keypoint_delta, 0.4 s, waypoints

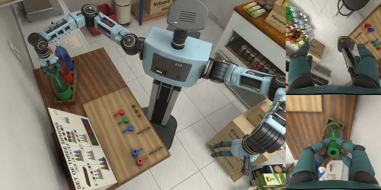R -462 874 702, -1 100 0, -85 -1 -52, 9, tips 19 -12 130, 19 13 130, -19 14 131, -19 -14 131. L 391 721 191, 0 100 0, -94 0 35, 112, tips 19 66 131, 19 -66 131, -19 -66 131, -19 66 131. Base. Camera 1165, 5 84 54, 100 -7 0

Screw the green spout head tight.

R500503499494500481505500523t500526484i500462472m500458470r500540472 L500500500 B500500500
